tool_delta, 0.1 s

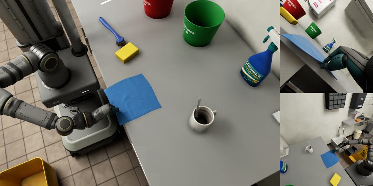R -120 829 364, 56 79 25, 72 -61 33, 0, tips 13 33 106, 14 44 106, 5 37 60. Camera 842, -2 88 48, 100 2 0

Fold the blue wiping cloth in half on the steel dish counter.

R500507499524500500500t500506499i500495498m500500499
